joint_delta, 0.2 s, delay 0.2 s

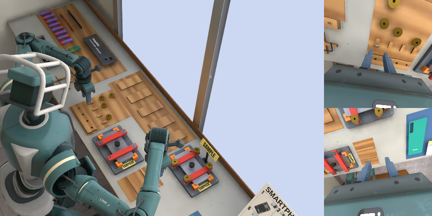R joints 123 73 -103 121 -72 101 -130, 353 -311 173, 0 0 -100, -1 -100 0, 40. L joints 81 68 -80 133 88 -93 65, 330 247 51, 0 0 -100, 1 -100 0, 30. Torso joints 361. Base. Camera -154 -991 1545, 39 51 -77, 84 -55 5

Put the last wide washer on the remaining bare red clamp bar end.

L476516486500469520486500
